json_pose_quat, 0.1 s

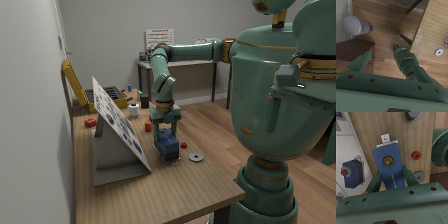R 457 -100 71, 0 0 -100, -100 -1 0, 55. L 369 347 275, 0 0 -100, 0 -100 0, 110. Base. Camera 716 576 476, -34 -86 -38, -93 38 -1
{"right": {"position": [0.457, -0.100, 0.071], "rotation": [0.001, -0.711, 0.703, 0.003], "gripper": 0.055}, "left": {"position": [0.369, 0.347, 0.275], "rotation": [0.000, -1.000, -0.001, 0.000], "gripper": 0.110}, "base": [0.000, 0.000, 0.000]}

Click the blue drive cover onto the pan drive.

{"right": {"position": [0.456, -0.100, 0.061], "rotation": [0.002, -0.711, 0.703, 0.002], "gripper": 0.044}}
